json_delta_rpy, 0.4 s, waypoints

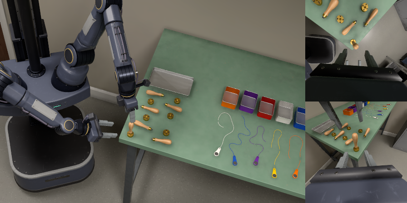R 443 258 78, -1 88 -47, 100 1 0, 50. L 430 339 145, 20 7 -98, 98 5 20, 55. Camera 1443 -24 1693, -55 25 -80, 30 95 9

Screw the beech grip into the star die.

{"right": {"position": {"x": -0.8, "y": -0.3, "z": -0.1}, "rotation": {"roll": -0.1, "pitch": 0.1, "yaw": 0.3}}, "left": {"position": {"x": -10.3, "y": -3.8, "z": 16.0}, "rotation": {"roll": 4.0, "pitch": -11.0, "yaw": -0.4}}}
